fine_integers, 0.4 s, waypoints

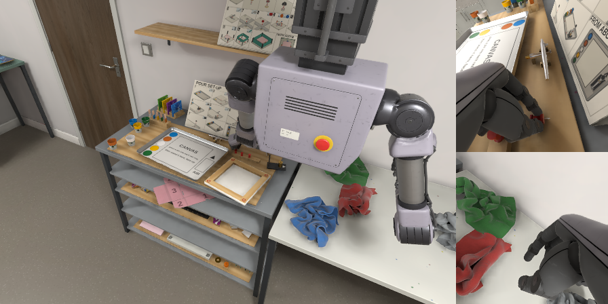R 381 -329 253, -8 0 -100, 100 0 -8, 11, tips 15 28 125, 22 65 126, 5 43 74, -11 40 66, -27 38 59. L 506 444 24, 28 4 -96, 30 -95 5, 0, tips 14 -34 125, 21 -52 126, 5 -44 66, -12 -41 58, -27 -38 53. Base. Camera -722 -86 1019, 71 34 -61, 44 -90 2
38088,-32907,25297,-21759,-21805,871,1131,1491,2791,12495,2204,6496,12593,500,4348,7397,-1131,4014,6612,-2709,3780,5934,50574,44402,2366,30688,4783,4522,0,1355,-3430,12517,2085,-5230,12580,500,-4375,6553,-1153,-4065,5775,-2731,-3827,5299,0,0,0

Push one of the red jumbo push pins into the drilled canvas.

38020,-32907,25279,-21754,-21800,881,1132,1483,2802,12494,2229,6498,12592,500,4354,7338,-1145,3962,6539,-2722,3758,5900,50575,44154,6688,30926,4239,4404,49,1656,-4534,12183,2087,-4555,12289,500,-4475,6294,-1158,-4302,5592,-2727,-3912,5147,0,-2,0
